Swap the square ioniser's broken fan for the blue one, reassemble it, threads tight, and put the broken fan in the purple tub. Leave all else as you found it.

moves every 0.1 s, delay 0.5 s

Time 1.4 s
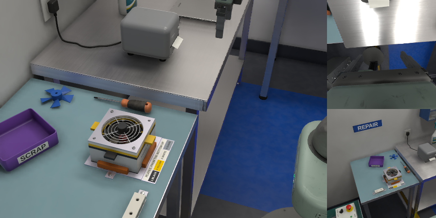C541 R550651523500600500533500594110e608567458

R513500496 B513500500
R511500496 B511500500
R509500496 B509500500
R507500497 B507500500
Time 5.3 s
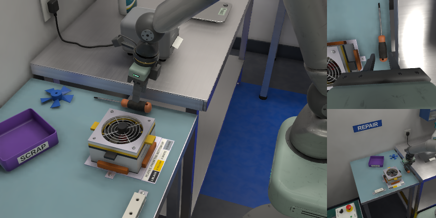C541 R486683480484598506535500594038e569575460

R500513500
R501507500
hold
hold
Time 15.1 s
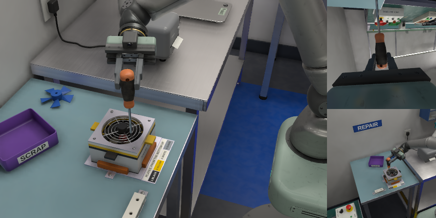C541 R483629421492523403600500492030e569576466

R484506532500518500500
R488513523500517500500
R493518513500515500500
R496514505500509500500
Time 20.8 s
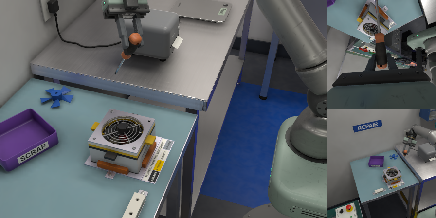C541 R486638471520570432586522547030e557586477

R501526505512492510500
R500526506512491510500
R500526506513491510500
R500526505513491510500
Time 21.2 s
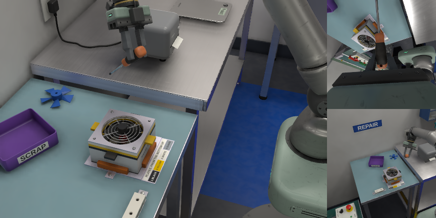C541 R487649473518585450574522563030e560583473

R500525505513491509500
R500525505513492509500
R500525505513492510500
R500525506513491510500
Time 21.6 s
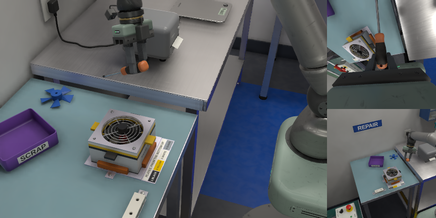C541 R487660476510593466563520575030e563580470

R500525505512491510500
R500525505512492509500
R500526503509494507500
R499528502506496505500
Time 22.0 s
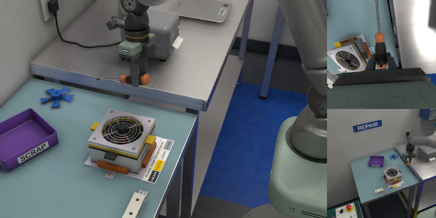C541 R487673478498599488548511587030e568576465

R500528502
R500524500
R500517500
R500512500500500500510
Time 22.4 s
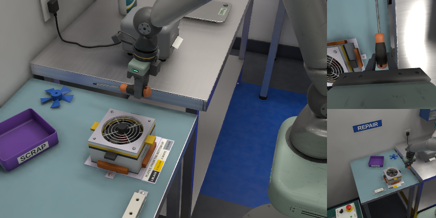C541 R487684480486599504536502593030e569575462

R500506500500500500508
hold
hold
hold
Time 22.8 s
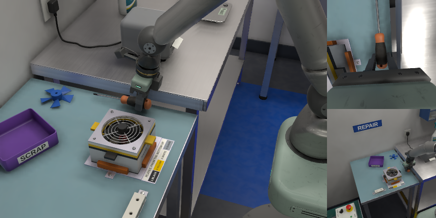C541 R487694480484598506535500594030e565578462

hold
R500487500
R500472500
R501460500
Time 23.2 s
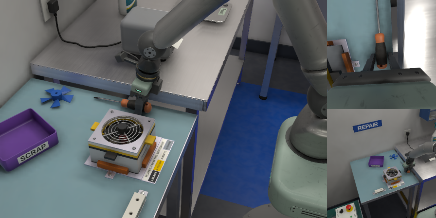C541 R487696480484598506535500594038e563579463

R500455500
R499459498
R496467496500501500500
R493480491499507498500
R491490487498514497500
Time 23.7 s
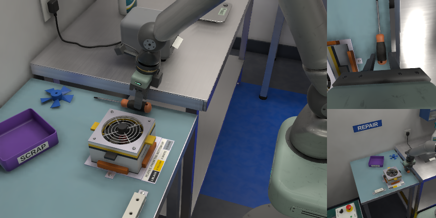C541 R487688480484598506535500594038e566577462

R489498483497517497500
R488500482497517497478
R486501480497517497500
R486501480498518498500
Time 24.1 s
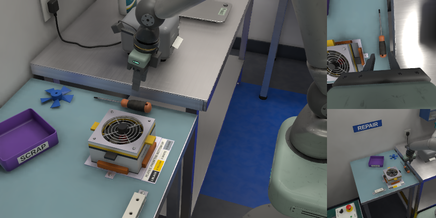C541 R486671478485599506539500592038e574573459

R486501480498518498500
R487501480497517497500
R487501480497517497500
R487501481497517497500
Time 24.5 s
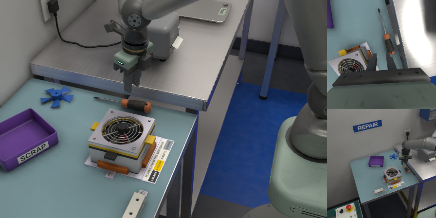C541 R481670472490599505559501581016e570575457

R487501481497517498500
R487501483498515498500
R493500489499509498500
R498500496
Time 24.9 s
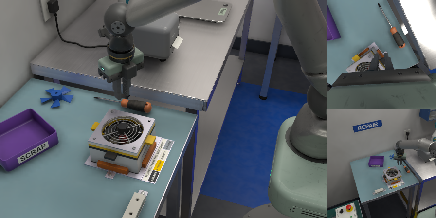C541 R475670463496600503579501562016e562578454

hold
hold
hold
hold
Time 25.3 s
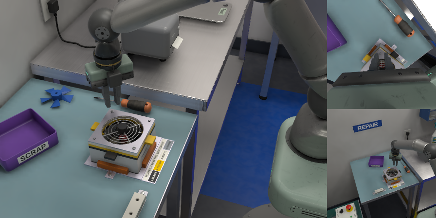C541 R469671454500600501591499541016e555583450

R499500501
hold
hold
hold
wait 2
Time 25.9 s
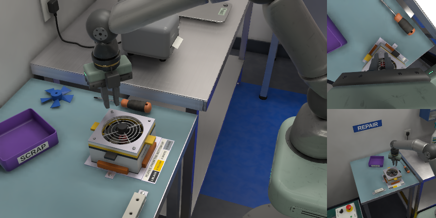C541 R469671454500600500591500541016e555583450

hold
R500507500
R500514499
R500515499
R500511500
R500506500
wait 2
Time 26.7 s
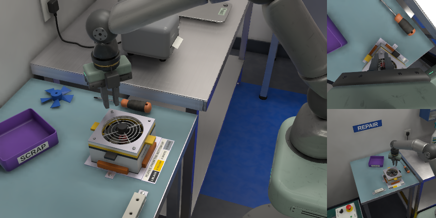C541 R469673455500600500591500541016e554584450

R500500500500500500484
hold
hold
hold
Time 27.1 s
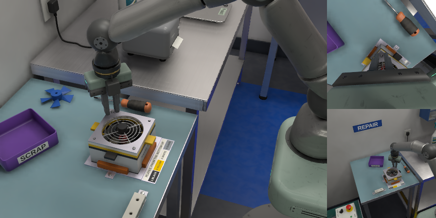C541 R469677455500600500591500541016e553584450

hold
hold
R500500500500477500500
R500500500500454500500
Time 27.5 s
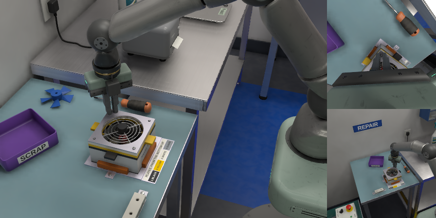C541 R469677454500600500591500541007e553584450

R500500500499446500500
R500500500499446500500
R500500500500446500500
R500500500500446500500
R500500500500446500500
R500500500500445500500
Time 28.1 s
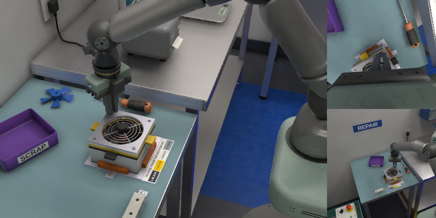C541 R469677454500600500565500576007e553584452

R500500500500445500500
R500500500500445500500
R500500500500446500500
R500500500500446500500
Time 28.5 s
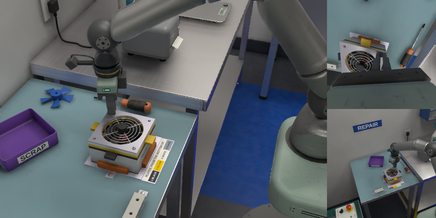C541 R469677454500600500477500597007e553585459

R500500500500446500500
R500500500500445500500
R500500500500445500500
R500500500500446500500
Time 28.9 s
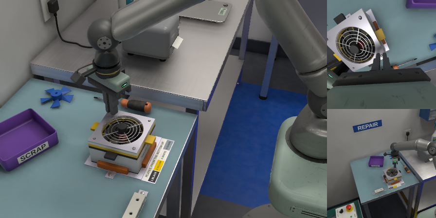C541 R469677454500600500412500548007e553586465

R500500500500446500500
R500500500500446500500
R500500500500446500500
R500500500500449500500
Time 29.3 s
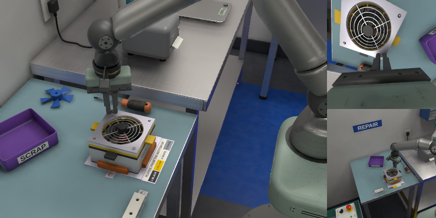C541 R469677454500600500403500477007e553587470

R500500500500468500500
hold
hold
hold
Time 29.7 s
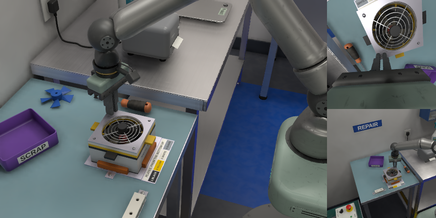C541 R469677454500600500460500408007e552590478

hold
hold
hold
hold
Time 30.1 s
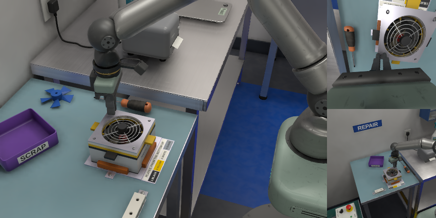C541 R469677454500600500487500401007e552591480

R500501499500523500510
R500501499500546500509
R500500500500554500500
R500500501500554500500
R500500500500554500500
R500500499500555500500
R500500500500554500500
R500500500500554500500
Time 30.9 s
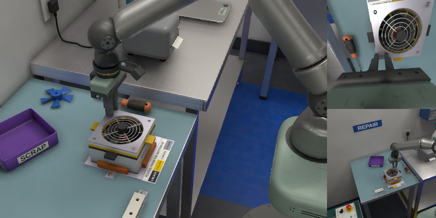C541 R469677454500600500455500411016e552590477

R500500500500554500500
R500500500500555500500
R500500500500554500500
R500500500500554500500
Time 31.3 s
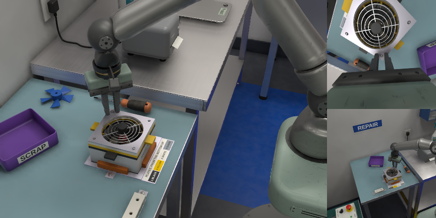C541 R469677454500600500404500473016e553587470

R500500500500555500500
R500500500500555500500
R500500500500554500500
R500500500500554500500
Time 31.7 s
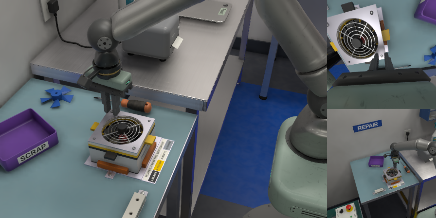C541 R469677454500600500415500553016e553586464

R500500500500554500500
R500500500500554500500e500500491
R500500500500555500500
R500500500500555500500
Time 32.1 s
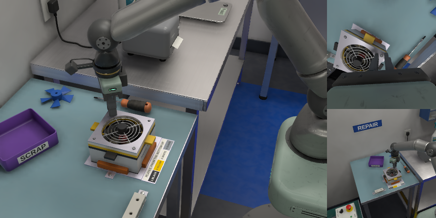C541 R469677454500600500493500600016e553584456

R500500500500554500500
R500500500500554500500
R500500500500554500500
R500500500500554500500
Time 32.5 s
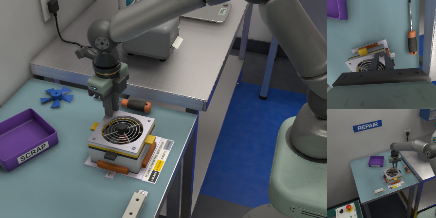C541 R469677454500600500569500573016e553584452

R500500500500554500500
R500500500500554500500
R500500500500555500500
R500500500500551500500
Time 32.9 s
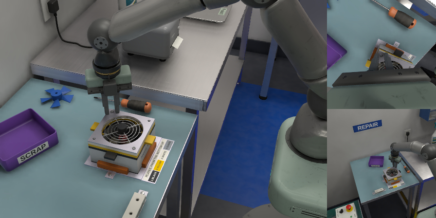C541 R469677454500600500600500498016e553585446

R500500500501532500500
R500500500501508500484
R500500500500479500500
R500500500500457500500
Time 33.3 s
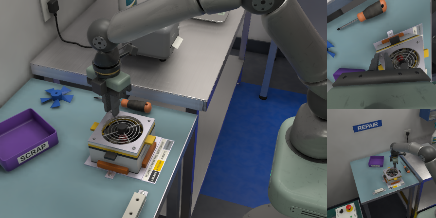C541 R469677454500600500573500432016e553585442

R500500500500447500500
R500500500500445500500
R500500500500445500500
R500500500500446500500
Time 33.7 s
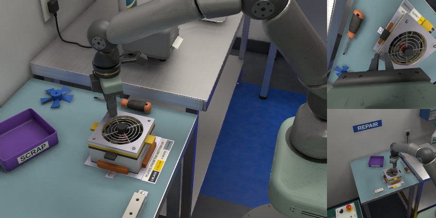C541 R469677454500600500534500406014e552586438

R500500500500446500500
R500500500500445499500
R500500500500445499500
R500500500500446499500
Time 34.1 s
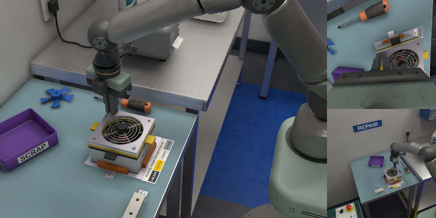C541 R469677454500600501593501462007e553585445

R500500500500446500500
R500500500500446500500
R500500500500445499500
R500500500500445499500
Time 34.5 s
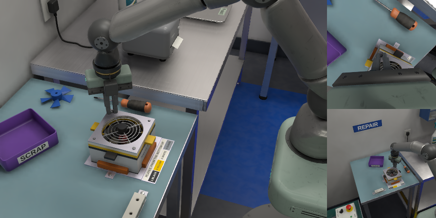C541 R469677454500600500590500544007e553584450

R500500500500446500500
R500500500500446500500
R500500500500446500500
R500500500500446500500
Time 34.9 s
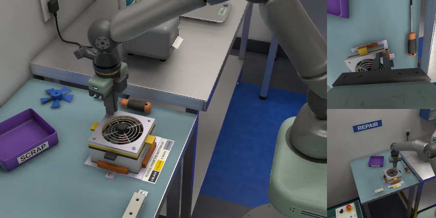C541 R469676454499600500538500592007e554584454

R500500500500445500500
R500500500500445500500e499504517
R500500500500445500500
R500500500500446500500
